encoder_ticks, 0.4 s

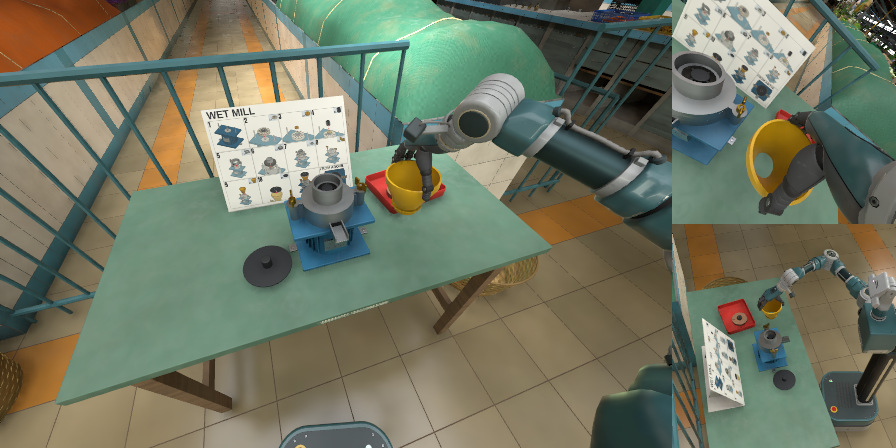R joints 91 61 -79 106 75 -69 33, 577 -205 215, 0 1 -100, 97 25 0, 96, tips 15 -19 119, 21 115 120, 4 115 121, -13 112 119, -28 104 102. Torso joints 601. Base. Head -3 47. Camera 132 -9 562, 67 -4 -74, -6 -100 0
3080,2741,1152,3251,2898,1259,2421,96,15,-19,119,21,115,120,4,115,121,-13,112,119,-28,104,102,601,0,0,2048,2009,2588

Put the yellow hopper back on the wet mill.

3158,2637,1203,3202,2951,1152,2470,96,11,-7,122,21,100,125,4,107,122,-12,107,121,-28,105,102,601,0,0,2048,2008,2587
